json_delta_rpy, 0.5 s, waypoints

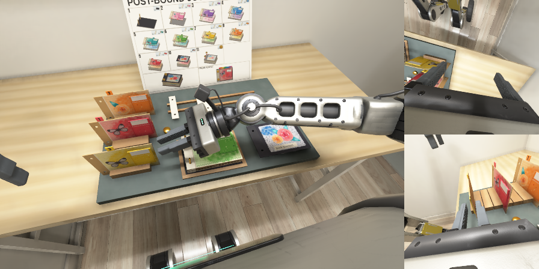R 352 7 892, 5 94 -35, 100 -6 0, 20. L 280 270 1000, 0 0 -100, 0 100 0, 110. Base. Head -15 54. Camera 110 -19 1247, 56 -15 -81, -26 -96 0

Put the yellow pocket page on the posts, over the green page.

{"right": {"position": {"x": 1.7, "y": 44.5, "z": -16.5}, "rotation": {"roll": 0.3, "pitch": -0.4, "yaw": 0.1}}, "base": {"forward": 0.0, "left": 0.1, "turn_left": 0.0}, "head": {"pan": 0.1, "tilt": 0.0}}
